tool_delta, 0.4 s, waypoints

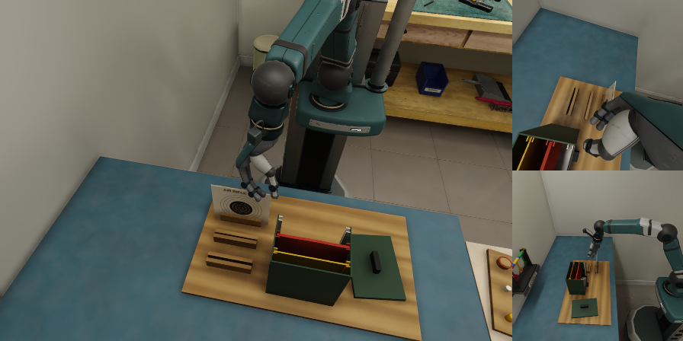R 38 551 407, 41 77 -50, -67 62 40, 26, tips 15 26 124, 24 67 125, 6 68 125. Base. Camera 757, 2 76 65, 100 -3 0

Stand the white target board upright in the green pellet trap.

R494536484492523556501t500500500i500500500m500500500 B500500500
